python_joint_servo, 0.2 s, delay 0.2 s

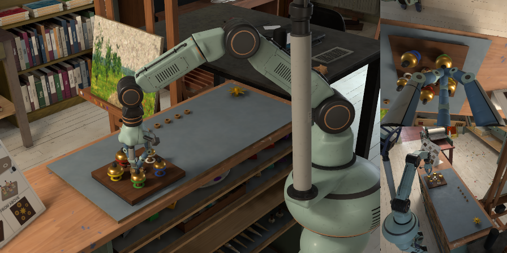R joints -55 40 75 -6 61 -11, 343 490 1015, 1 0 -100, 36 93 0, 0, tips 0 -7 147, 6 4 147, -6 4 147. Torso joints 302. Base. Camera -750 1224 1877, 65 -58 -49, -67 -74 -3
arm.servo_j([-0.962, 0.691, 1.317, -0.109, 1.070, -0.186])
arm.gripper.move(0.000)
arm.move_thumb(0.000, -0.007, 0.147)
arm.move_index(0.006, 0.004, 0.147)
arm.move_middle(-0.006, 0.004, 0.147)
torso.move(0.302)
base.move(0.000, 0.000, 0.000)

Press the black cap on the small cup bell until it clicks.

arm.servo_j([-0.911, 0.566, 1.491, -0.108, 1.015, -0.232])
arm.move_thumb(0.000, 0.003, 0.142)
arm.move_index(-0.005, -0.003, 0.140)
arm.move_middle(0.007, -0.004, 0.140)
